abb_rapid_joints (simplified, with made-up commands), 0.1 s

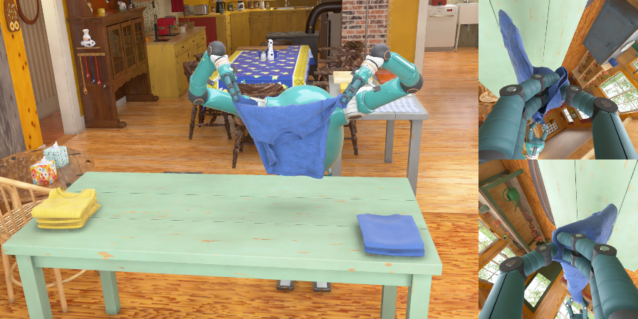R joints 134 82 -48 86 102 -90 -136, 585 -246 1202, 59 40 -70, -80 15 -58, 0, tips 0 -5 142, 12 7 145, -12 6 145. L joints 152 81 -81 86 -58 69 44, 592 156 1193, 49 -58 -65, 85 16 49, 0, tips 0 5 142, 12 -6 144, -12 -6 144. Torso joints 326. Base. Camera 2433 52 1661, -92 -15 -35, -14 99 -4
T_ROB_R: MoveAbsJ [133.5,82.5,-48.2,85.6,102.0,-90.0,-136.3], v10, fine, tool0;
T_ROB_R: g_MoveTo 0.0;
T_ROB_R: Set_thumb [0.0,-4.6,142.2];
T_ROB_R: Set_index [11.5,6.5,144.9];
T_ROB_R: Set_middle [-11.5,6.0,144.6];
T_ROB_L: MoveAbsJ [152.3,81.1,-81.3,85.9,-57.6,69.1,43.7], v10, fine, tool0;
T_ROB_L: g_MoveTo 0.0;
T_ROB_L: Set_thumb [0.0,4.8,141.9];
T_ROB_L: Set_index [11.5,-6.1,144.4];
T_ROB_L: Set_middle [-11.5,-6.1,144.4];
Set_torso [325.7];
Set_base [0.0,0.0,0.0];

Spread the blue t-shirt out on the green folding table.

T_ROB_R: MoveAbsJ [132.3,82.1,-48.3,83.5,101.5,-89.3,-138.6], v100, fine, tool0;
T_ROB_R: Set_thumb [0.0,10.4,133.8];
T_ROB_R: Set_index [11.5,-7.2,138.6];
T_ROB_R: Set_middle [-11.5,-6.2,138.2];
T_ROB_L: MoveAbsJ [151.4,79.6,-81.7,84.5,-58.7,68.1,43.4], v80, fine, tool0;
T_ROB_L: Set_thumb [0.0,-8.9,134.4];
T_ROB_L: Set_index [11.5,6.6,138.3];
T_ROB_L: Set_middle [-11.5,6.8,138.2];
